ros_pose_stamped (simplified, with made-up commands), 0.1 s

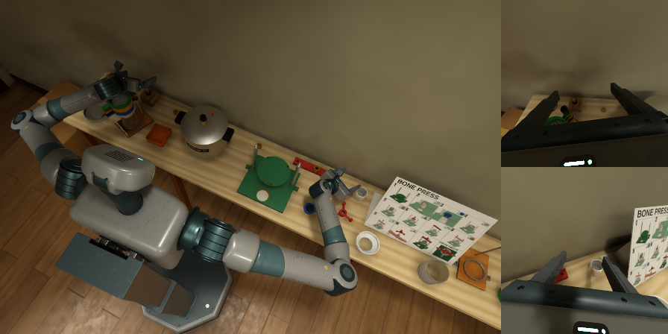R 635 -628 178, 70 -49 -52, -57 -82 0, 89. L 642 423 345, 81 14 -57, 17 -99 0, 128. Base. Camera -101 -380 1411, 44 14 -89, 39 -92 5
right_pose: {position: {x: 0.6350, y: -0.6276, z: 0.1776}, orientation: {x: 0.833, y: -0.258, z: 0.466, w: 0.146}}
right_gripper: {position: 0.0888}
left_pose: {position: {x: 0.6421, y: 0.4233, z: 0.3446}, orientation: {x: -0.884, y: -0.077, z: -0.460, w: 0.038}}
left_gripper: {position: 0.1280}
base: {forward: 0.0000, left: 0.0000, turn_left: 0.000}

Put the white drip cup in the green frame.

right_pose: {position: {x: 0.6338, y: -0.6857, z: 0.1252}, orientation: {x: 0.812, y: -0.305, z: 0.465, w: 0.177}}
right_gripper: {position: 0.0868}
left_pose: {position: {x: 0.6420, y: 0.4235, z: 0.3446}, orientation: {x: -0.884, y: -0.077, z: -0.460, w: 0.038}}
